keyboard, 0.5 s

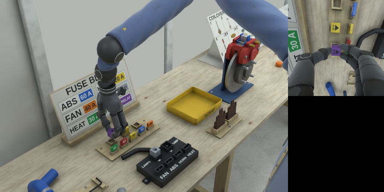R -146 831 1012, 0 100 0, 72 0 -70, 23, tips 0 -23 176, 15 22 178, -15 23 178. Camera 1688, -1 56 83, 100 3 0

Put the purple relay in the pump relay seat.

> d97 r31 s29 x15
